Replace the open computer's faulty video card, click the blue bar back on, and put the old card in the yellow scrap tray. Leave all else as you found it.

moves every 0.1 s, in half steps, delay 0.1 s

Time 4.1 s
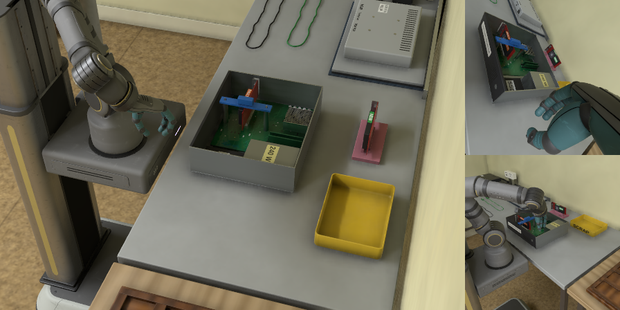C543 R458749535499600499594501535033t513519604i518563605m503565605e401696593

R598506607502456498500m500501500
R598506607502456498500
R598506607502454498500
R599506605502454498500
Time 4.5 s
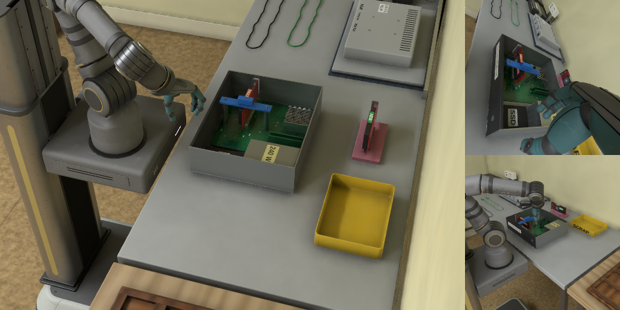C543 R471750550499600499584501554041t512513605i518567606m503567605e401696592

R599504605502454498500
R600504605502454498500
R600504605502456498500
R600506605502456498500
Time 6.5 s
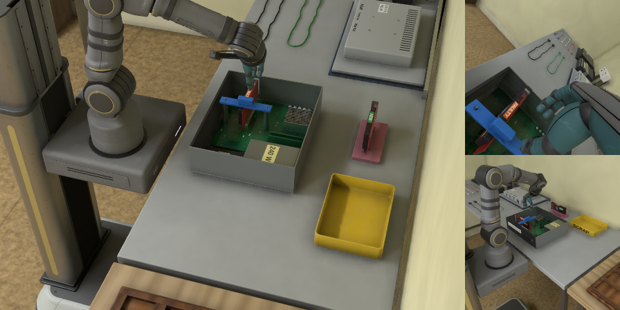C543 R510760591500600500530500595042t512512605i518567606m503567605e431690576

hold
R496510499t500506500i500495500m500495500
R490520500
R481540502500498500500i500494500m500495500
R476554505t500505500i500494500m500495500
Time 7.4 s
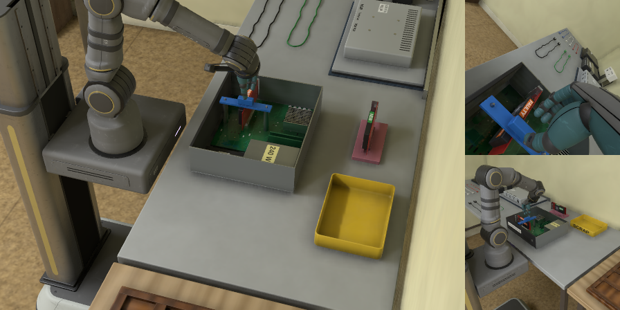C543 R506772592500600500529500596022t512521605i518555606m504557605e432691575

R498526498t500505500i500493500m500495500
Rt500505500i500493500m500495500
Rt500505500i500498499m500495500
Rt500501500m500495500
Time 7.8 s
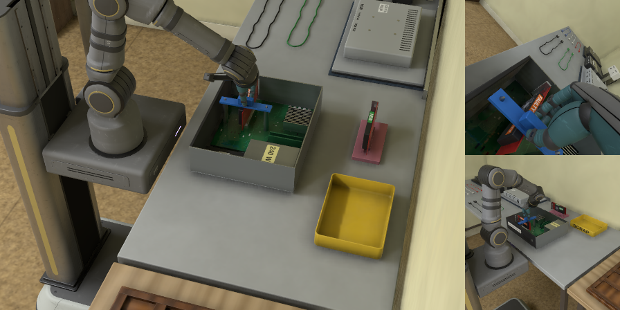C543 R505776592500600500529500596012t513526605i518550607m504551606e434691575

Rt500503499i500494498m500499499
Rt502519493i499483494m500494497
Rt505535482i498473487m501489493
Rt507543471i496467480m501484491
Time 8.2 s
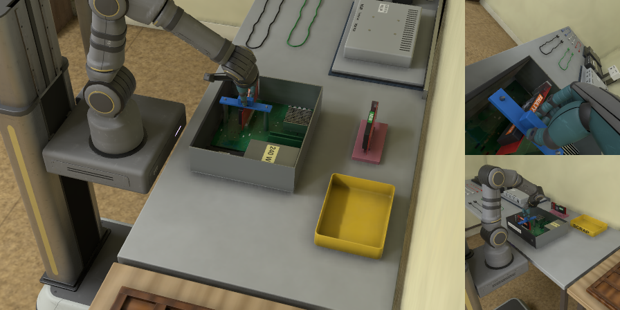C543 R506776592500600500529500596010t513527605i519549606m503550605e434691575

R500494498t507542472
R500486498m501486492
R500478498
R500468498
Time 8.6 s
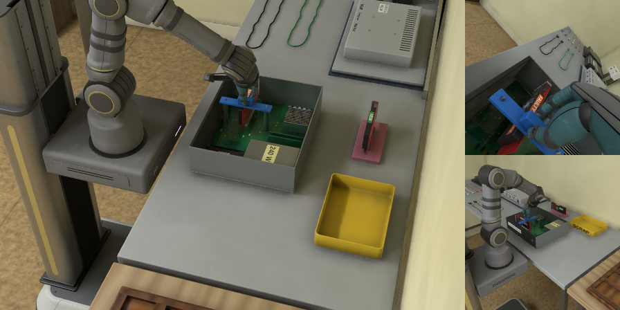C543 R505776592500600500529500596007t512529604i518548606m502549605e434691575

R500458498
R500448498
R500448498
R500458500
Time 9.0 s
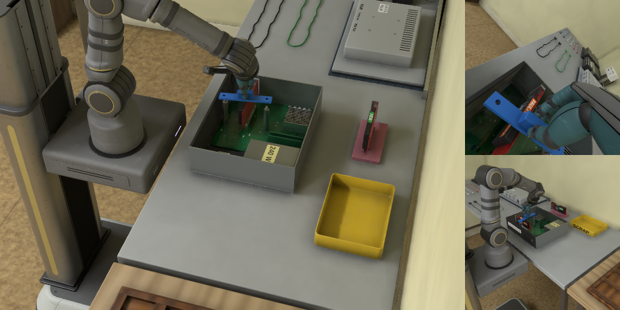C543 R505769592500600500529500596007t511529604i519547606m508550605e430690576

R500474498i496470481m496483491
Rt516540473i496473483m495480490
Rt521539474i497476485m497479489
hold
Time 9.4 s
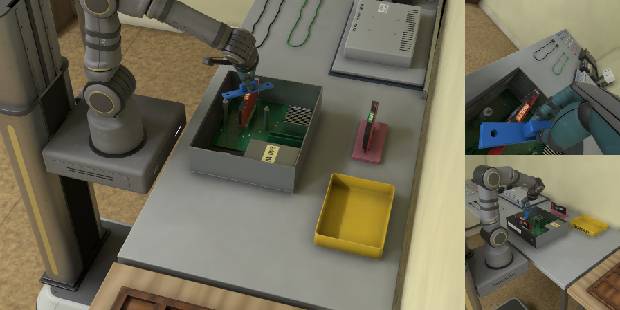C543 R505765592500600500529500596004t501531602i518542604m504553606e429690576

Rt522540473i497475484
hold
R503498507502502500500t519537477i498475485m501485492
R505498517504506503500t516531483i498478488m502489494
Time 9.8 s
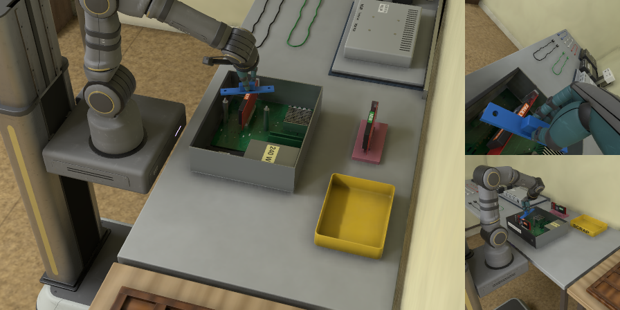C543 R505764592500600500529500596007t509529604i518547606m502550605e429690576

R508498539505514505500t511525489i498480491m502493497
R515498563509526508500t505521491i499481492m501498499
R519496586512534511500t498517494i499482493m500501501
R522494601516540514500t496515495i500483494m500502501
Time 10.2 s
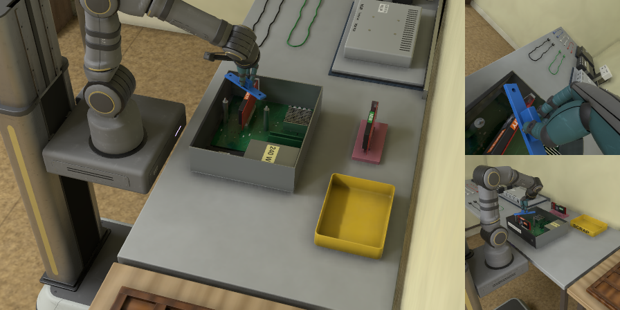C543 R506764597497600502535499594006t522529604i517550607m504545603e429690577

R522494607518542514500t495513496i502484494m500502501
R524496609518542514500t496513496i501485495
R524496609518542514500
R522496609515542515500t501513496i498487495
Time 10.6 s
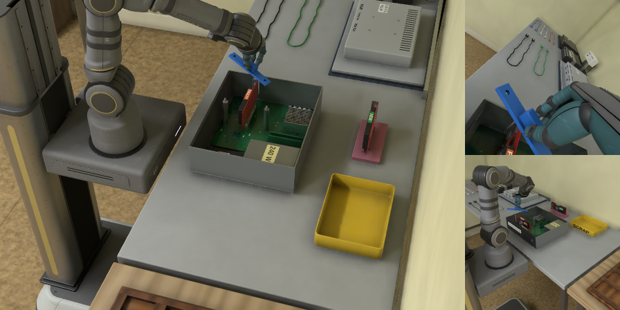C543 R510763617491599513558495581009t515527605i519549607m503549605e430690578

R522496607517544516500
R520498607517544516500t502513496
R520506600518544514500
R518518590516542514500i499488496
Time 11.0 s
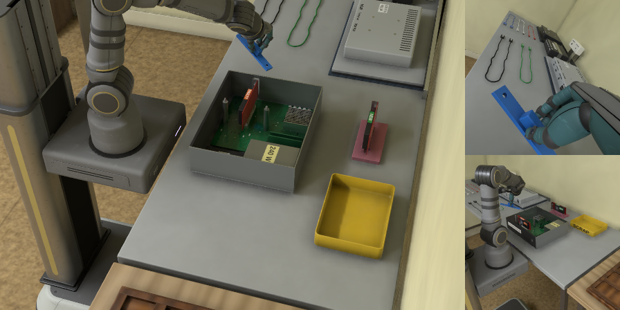C543 R513763633487596523574494567009t514527605i518549606m503549605e433691579

R517536575514536511500
R513558564511526508500t501512496
R510584547
R506610530
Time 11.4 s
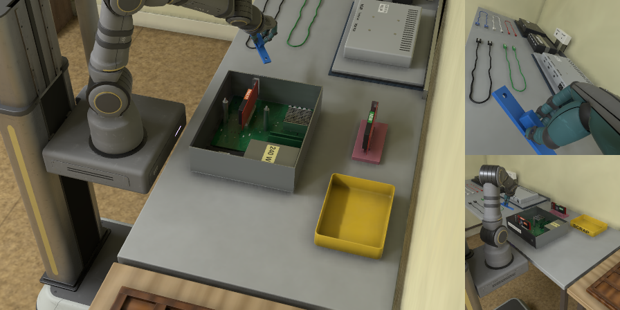C543 R516768647486593533587496549009t514527605i518549607m503549605e440692581

R503622513
R501622504
R500602498
R498574498
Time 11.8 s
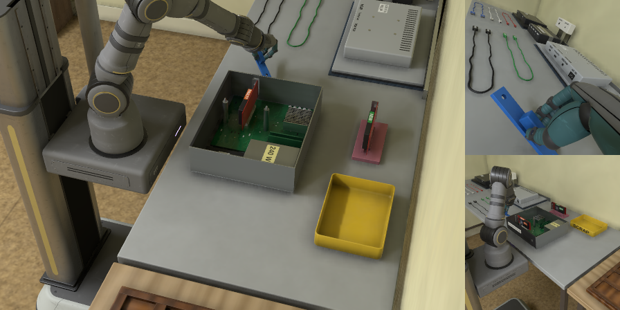C543 R517789651486593535588496547010t513526605i518548607m503549605e458700577

R498550498
R500534498
R500524498
R500520498t501513496i500490496m500501502
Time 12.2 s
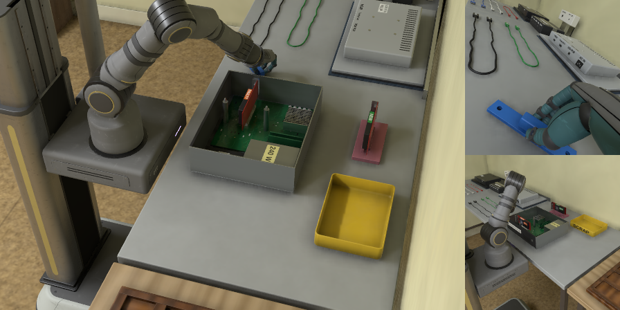C543 R517797651486593535588495547009t513526605i517547606m503548603e466706571

Rm500499501
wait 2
Rt500510497i499493497
R500514498t500504499i499498499m500500501
Rt500499500i500501500m500501500
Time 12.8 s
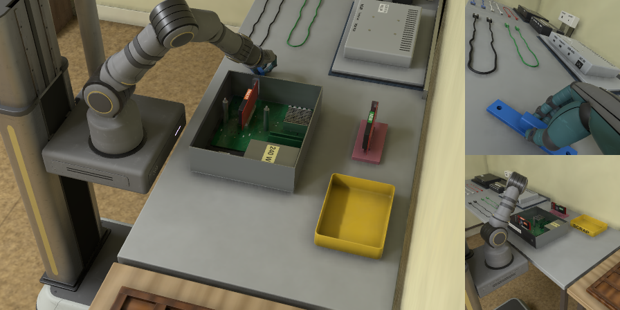C543 R517797651487593535588495547009t514525605i519547606m504547602e466706571

R500510498t500499500i500501500
R498498498t500498500i500502500m500503501
R498480498t500497500i500503500m500504502
R500446498t500494500i500507500m500508503
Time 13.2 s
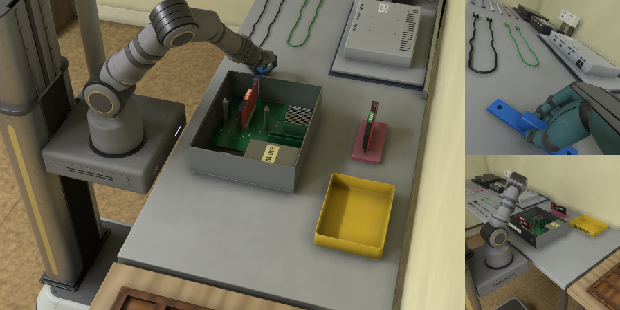C543 R517797651486593535588495547013t514523605i518549606m504548601e465705572

R500408498t499490500i500515500m499515503
R501376494t499489499i500516499m499516502
R499362487500502500500t499493499m500511501
R496378472498508500500t500497500m500505501
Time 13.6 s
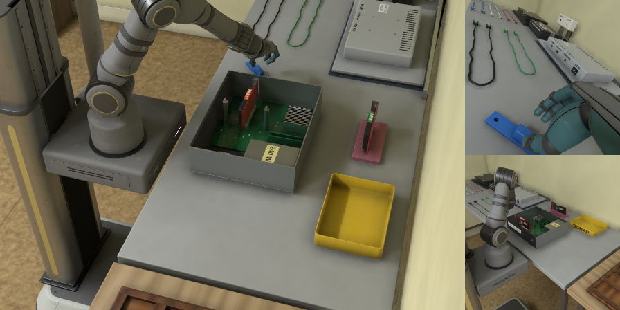C543 R517784650486593535588496547038t513513604i518564606m503564604e448695582

R491406457494514501500
R487438444487526501500i499500500
R485458434482534500500
R484476423480542500500
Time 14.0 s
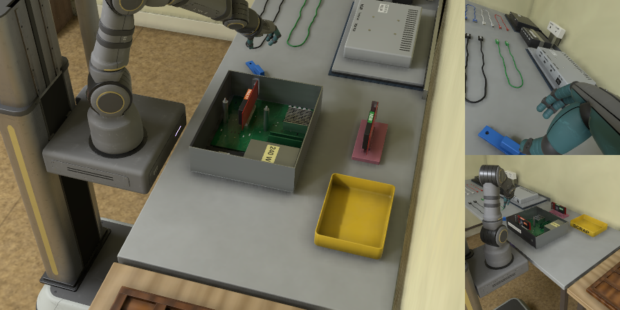C543 R516770645488594533591497541043t513512605i518567605m503567605e438692582

R484486413478544499500
R483494406477546501500
R481496404477546501500
R479498404477546501500
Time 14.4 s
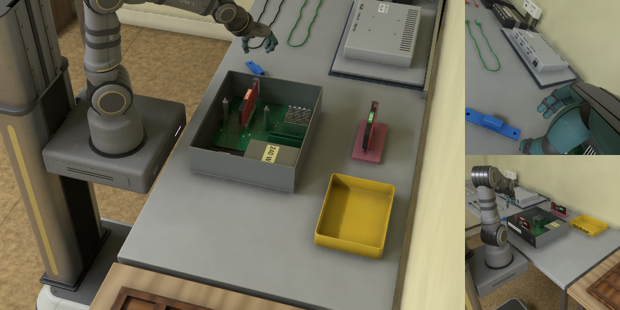C543 R513767632495597523598501519042t513512605i517567605m503567605e426690580

R480498402475546501500
R482502402475546501500
R481506404475546501500
R485516415480542500500
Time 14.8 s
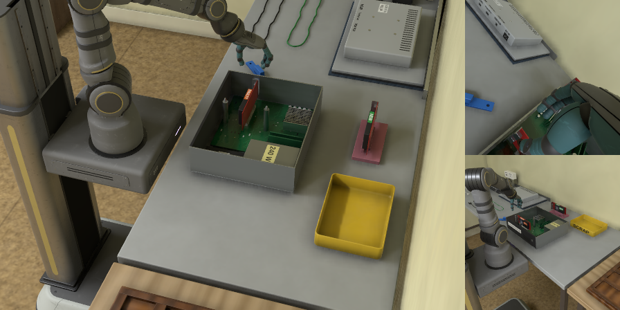C543 R509767614499600510599502490042t513512605i517567605m503567605e416690580

R486528430482536500500
R492538451
R496538472494512501500
R497530487
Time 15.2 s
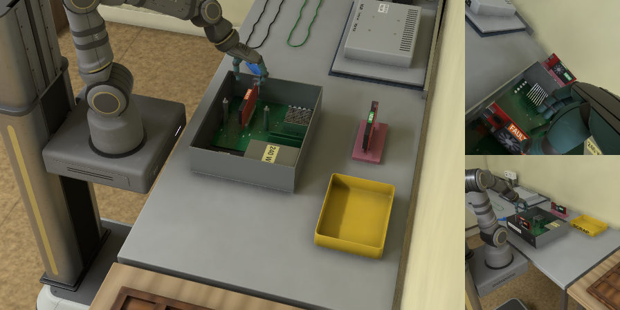C543 R507771603500600501596500472042t513512605i517567605m503567605e416691581

R499516494
hold
hold
hold
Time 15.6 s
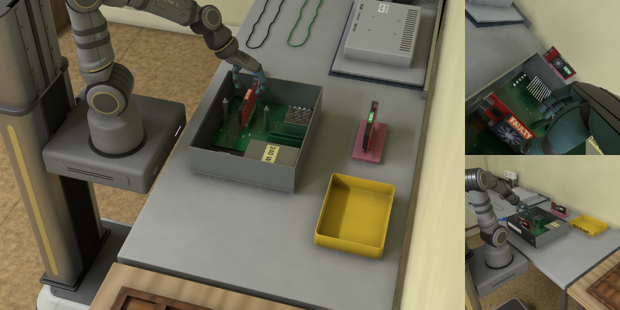C543 R507774602500600500596500471042t513512605i517567605m503567605e416691582

R500510498498500500500t500503500i500498500m500497500
R500522500t500505500i500495500m500495500
R500540498t500505500m500495500
R500552498t500505500i500496500m500495500
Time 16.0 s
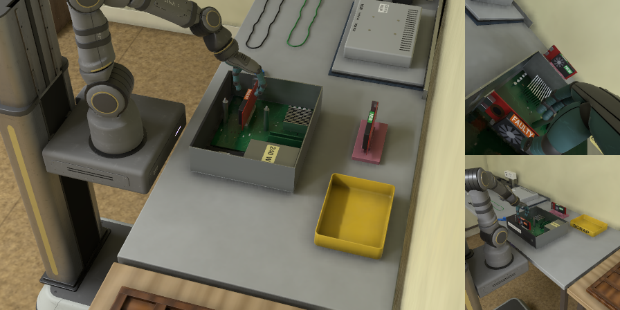C543 R507776602500600499596500471036t513515605i517564605m503563605e417690582

R500552498t500504500i500496500m500495500
R500544500t500504500i500496500m500495500
R500528500t500505500i500496500m500495500
Rt500505500i500496500m500495500
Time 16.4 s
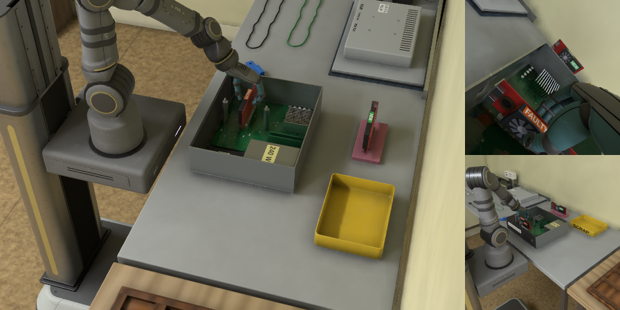C543 R507784602500600499596500471026t513519605i517559605m504557605e423690582

Rt500505500i500496500m500495500
Rt499505500i500496500m500495500
Rt499505500i500496500m500495500
Rt500505500i500496500m500495500
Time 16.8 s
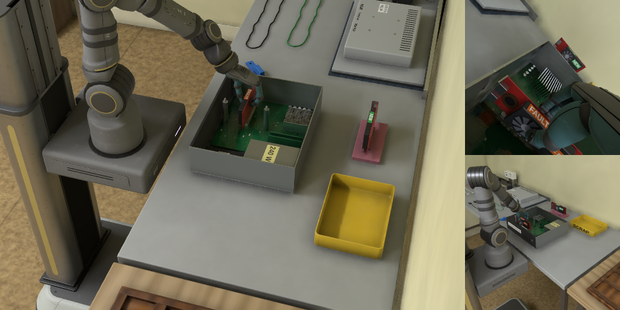C543 R507785602500600499596500471015t513525605i517554605m504551606e424690582

Rt500500499i500496500m500499499
R500498498t500500499i500496500m500500499
R500492498i500495500
R500484498t501510498i500496499m500496499
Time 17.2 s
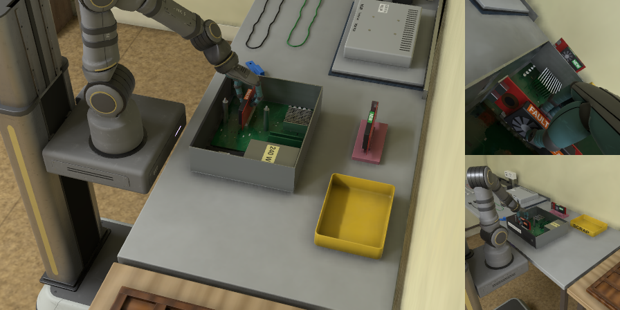C543 R507785602500600499596500471014t513525605i517551605m503551605e424690582

R500476498t503526490i500486494m500490496
R500466498t505538479i499477487m501486493
R502442498t506540476i498474485m501484492
R500422500
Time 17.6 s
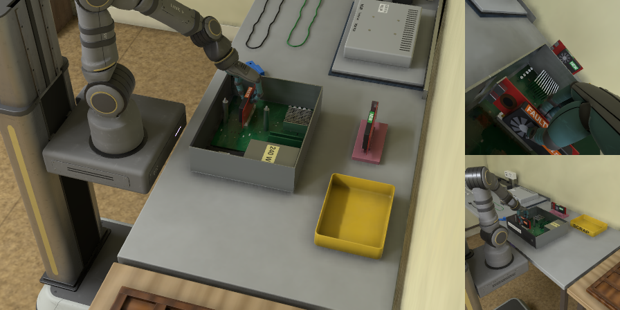C543 R507780602500600499596500471009t513528604i518549605m505550605e420690582

R502406500
R500400500
R500414500m499484491
R500436498
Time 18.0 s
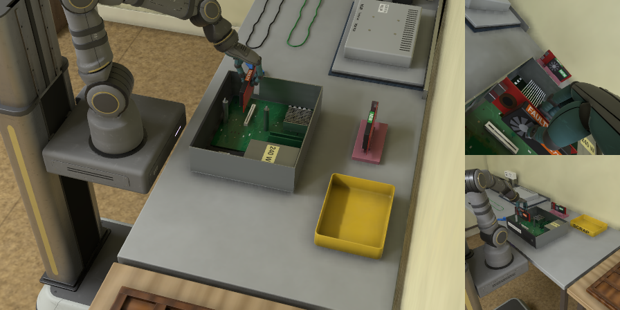C543 R507767602500600499596499471009t513528604i518549605m505550606e414691581

R500464498
R500482498
hold
hold
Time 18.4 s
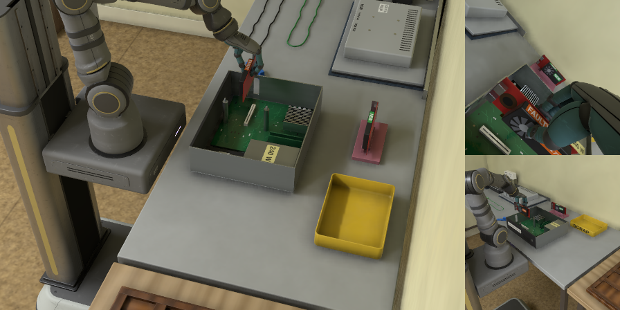C543 R507760602500600499596500471009t513528604i518549605m505550605e410691581

hold
R507496487t505536479i498476487m499485492
R516494475498500498500t504532484i498479490m499487494
R533490452497500493500t504528486i498482491m500488494
R548488428496500489500t503526488i499483492m503490495
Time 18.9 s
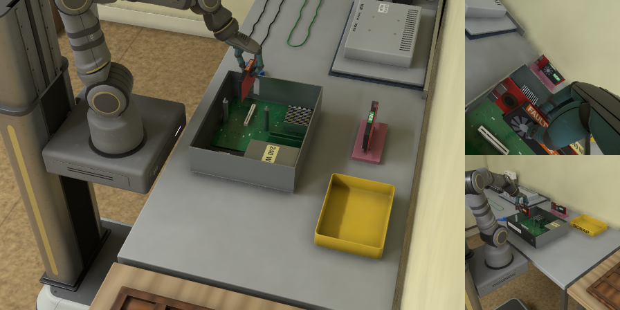C543 R508760600501600499596499471009t514528604i518550605m502549605e411691581

R560490408497500485500t502525490i498484493m502491496
R569494394495500485500t502524490i495487494
R573498387495500483500t502523491m500492496
R576498383494500482500i498487494
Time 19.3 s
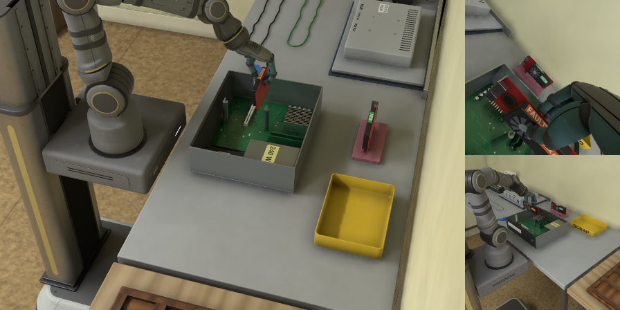C543 R518759586508600497595491471010t514527604i518549605m504549605e416691580

R574500383495500483500t501522492m500492497
R576498383494500482500t501521492
R576500383494502482500
R576498383494502482500i499487495
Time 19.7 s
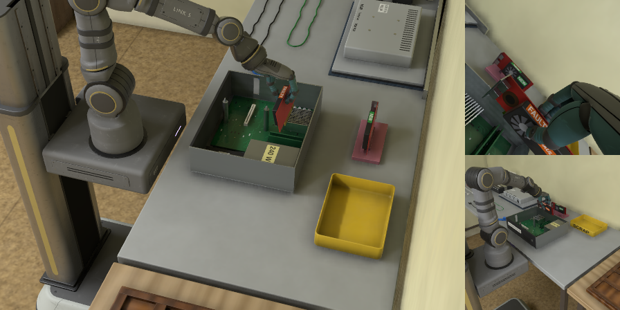C543 R531759567517598494594482471010t514527605i518550605m503549605e425690578

R574500381494500482500t500521492
R574498381495500483500
R576498381494500480500
R576500381494502480500
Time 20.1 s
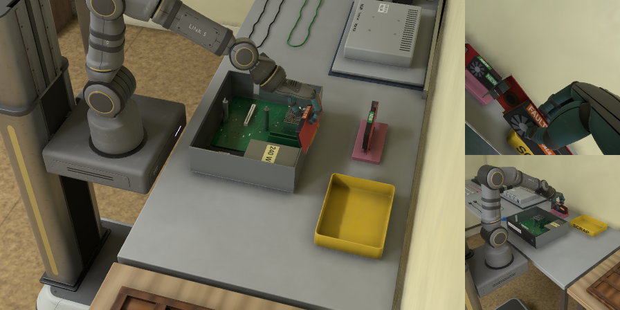C543 R542759551525596492592474472010t514527605i517550605m503549606e434691574

R576504381494502480500
R574510383495500483500
R571528388495500485500
R567550398497500487500
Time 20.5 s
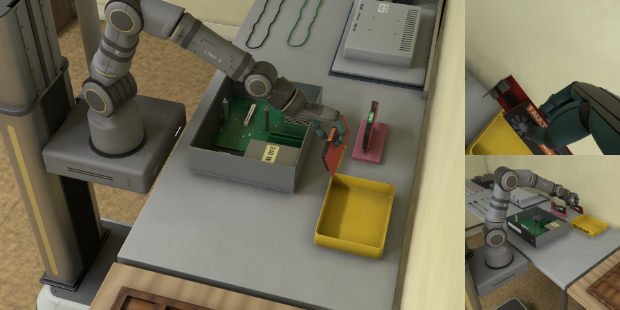C543 R556760530535593488589463472010t514527605i517550605m503549606e448697560

R559576412498500489500
R550596427t499520493
R539598443
R529588457
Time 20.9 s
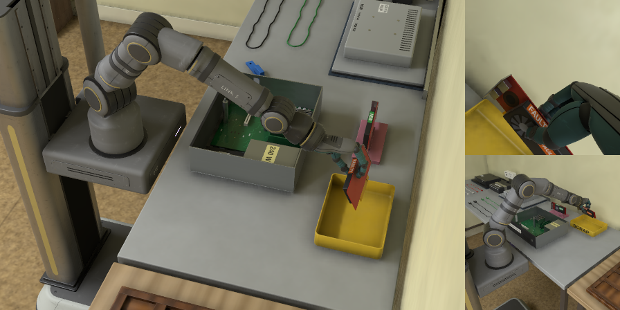C543 R565772515539591487587458473010t513527605i517550605m503549606e458708548

R518572475
R509556488
R503546496
R500536500
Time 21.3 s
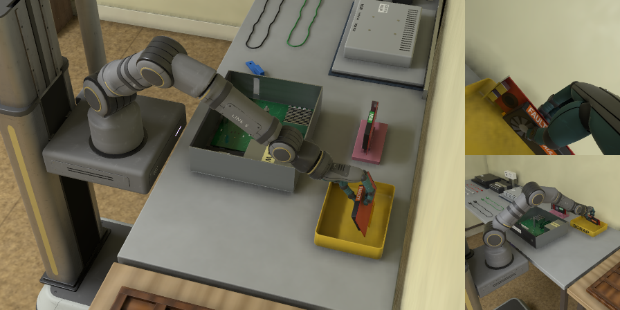C543 R568784511540591487587458473010t513527605i517549605m503549606e462714544

R500522500
hold
hold
hold
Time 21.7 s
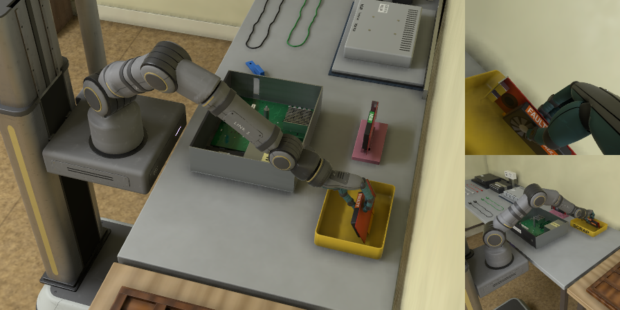C543 R569788511540591487586458473010t512527605i517549605m503549606e463715543

R498500500t500516494i500491496m501494497
Rt500506498i500497499m500498499
R496502501t500499500i500501500m500501500
R493502503t500499500i500502500m500501500
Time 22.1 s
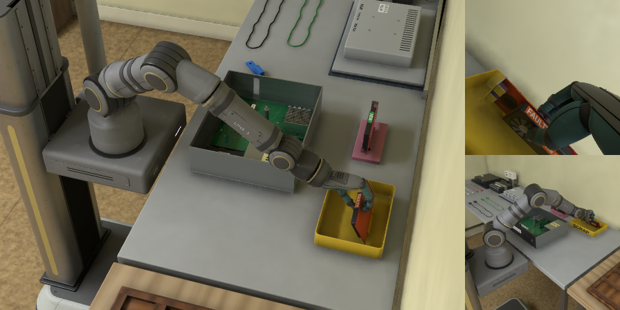C543 R568788511540591487586458473012t512525605i517550605m503550606e463715543

R491504502t500499500i500502500m500502500
R489504504t500499500i500503500m500502500
R489500502t500496500i500506501m500507500
R489492502t500490499i500511500m500511499
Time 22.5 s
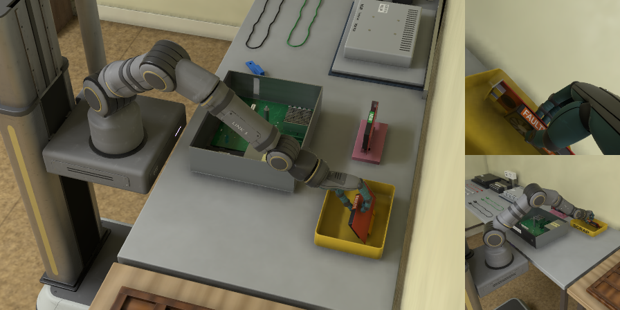C543 R567789511540591487586458473018t512523605i517553605m503553606e462714543

R493480503502500502500t501485498i500514500m500514499
R497464504501500504500t501486498i500510500m500510500
R501436506502500509500t500495500
R505412515503500513500t500501500
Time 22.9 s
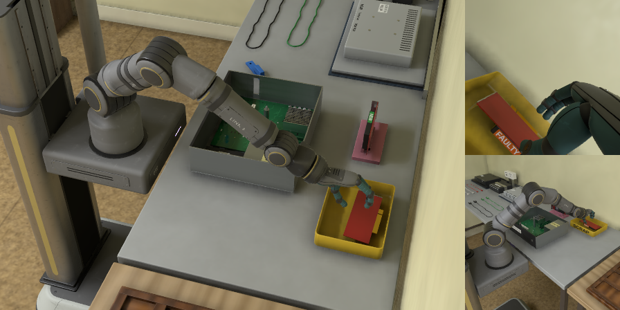C543 R566784512538591488587460472045t513508604i517566605m503566605e460712545

R516402542505498515500t500503501i501500500
R525410575506498520500
R533436605506498520500
R537462624506498520500t500501500
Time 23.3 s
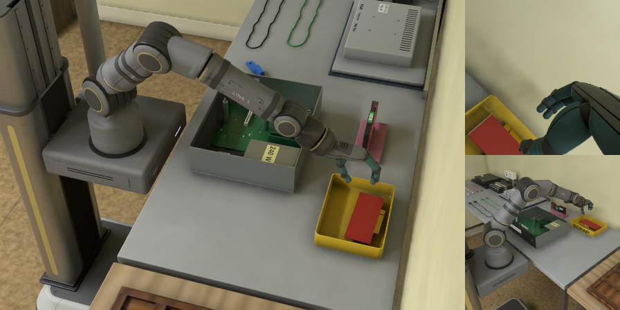C543 R568771519531595490591468472043t513511604i518566605m503567605e459708550

R539484635505498517500e532496572
R541492637505498515500
R540498639505500515500
R540498639505500517500
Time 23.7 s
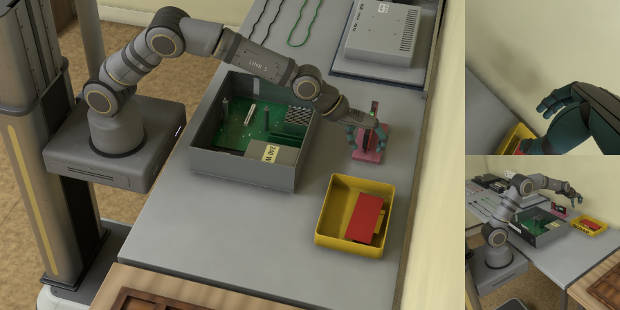C543 R574768541521598494594478472042t513512604i518566605m503567605e464706562

R540500639505500517500
R541502637505498517500
R538512629505498515500
R533524613505498515500
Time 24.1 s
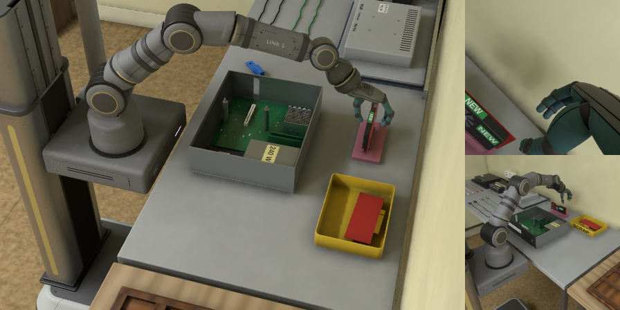C543 R581768567511599497595489472042t513512604i518566605m503567605e473712574

R524534581
R514536548503500507500
R506526520501500504500
R501514506502500502500
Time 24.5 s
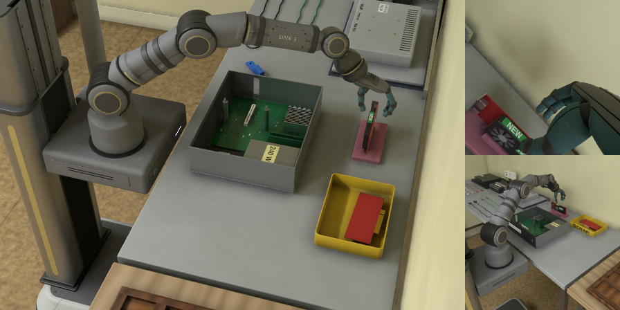C543 R584773577505600498596494472042t513512604i518566605m503567605e477718578

hold
hold
hold
R497508495503502505500t500503500i500497500m500497500
R495520493504502509500t500505500i500495500m500495500
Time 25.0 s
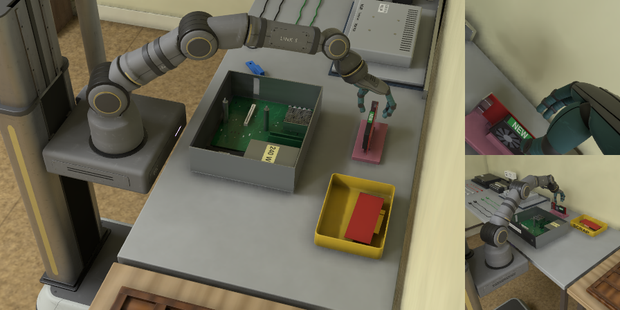C543 R584774578505600498596495472042t513512604i518566605m503567605e478719578

R495540493i500495500m500495500
R495552495503502507500t500504500i500495500m500495500
R497552495502502502500t500504500i500495500m500495500
R498542498t500504500i500495500m500495500
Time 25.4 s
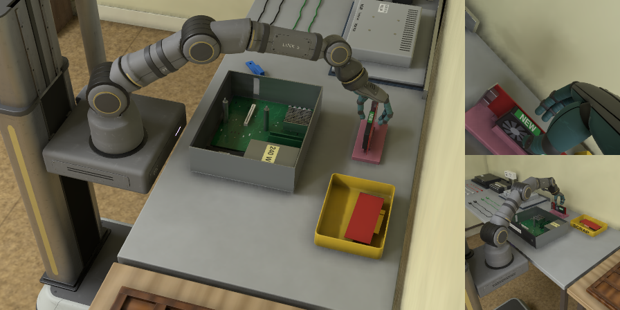C543 R583782577500600500596500471030t513517604i518559605m503560605e480722577

R498526498t500504500i500495500m500495500
Rt500504500i500495500m500495500
Rt500504500i500495500m500495500
Rt499504500i500495500m500494500
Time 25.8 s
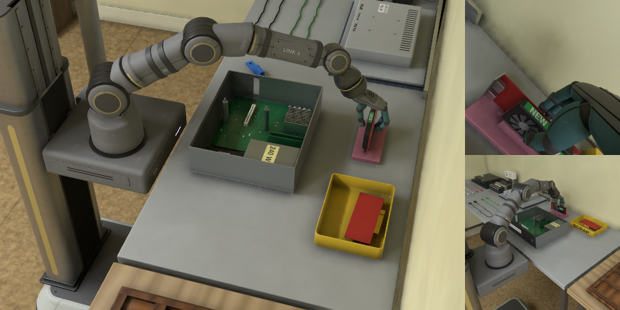C543 R583785577500600500596500471019t513522604i518553605m503554605e480723577

Rt499504500i500495500m500494500
Rt500504500i500494500m500494500
Rt500501500i500494500m500499500
Rt500505499i499497499m500498499
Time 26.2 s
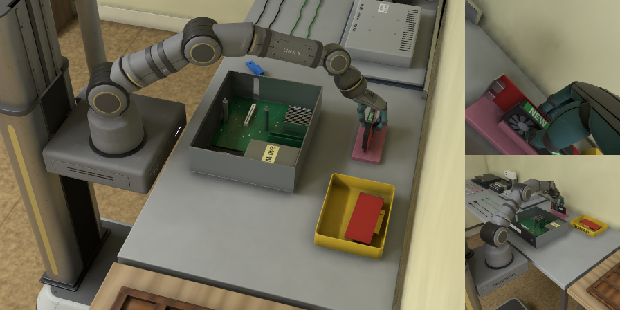C543 R583785577500600500596500471013t513524605i518549606m503549606e480723577

R500488500t501511497i499494497m501497498
R498476500t502518494i499491495m501495497
R494456501
R487440503t502517494i499489496m500493497
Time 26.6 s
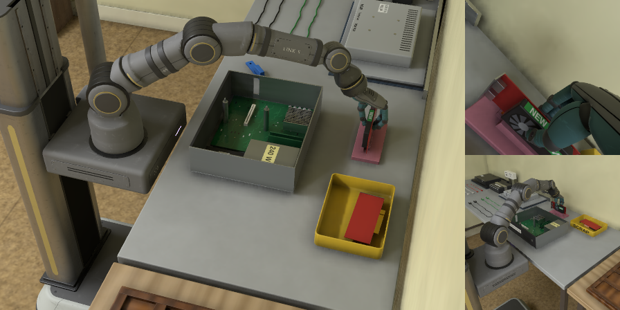C543 R583783577500600500596500471011t513526604i518548605m504549605e480722577

R474420507
R459402512t501516495
R435398519
R415404525
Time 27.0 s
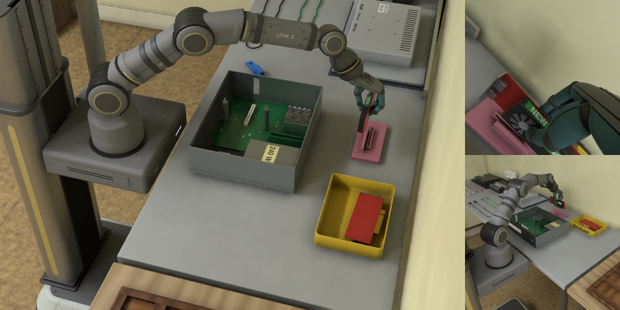C543 R577768579500600500596500471010t513526604i517549605m503548605e473713578

R393430533
R380456536
R371480538
R367492539
